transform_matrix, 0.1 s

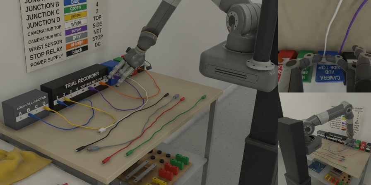R 737 -166 51, 49 5 -87, -4 100 4, 9, tips 0 -19 158, 30 95 176, 0 13 160, -30 108 171. Base. Camera -388 1323 761, 52 -76 -40, -82 -58 3
matrix: -0.872 -0.043 0.488 0.737 -0.019 0.998 0.055 -0.166 -0.489 0.038 -0.871 0.051; gripper: 0.009; thumb: 0.000 -0.019 0.158; index: 0.030 0.095 0.176; middle: 0.000 0.013 0.160; ring: -0.030 0.108 0.171
base: 0.000 0.000 0.000

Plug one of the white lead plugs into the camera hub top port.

matrix: -0.870 -0.046 0.490 0.739 -0.021 0.998 0.057 -0.165 -0.492 0.039 -0.870 0.051; gripper: 0.000; thumb: 0.000 -0.009 0.153; index: 0.030 0.094 0.176; middle: 0.000 -0.003 0.151
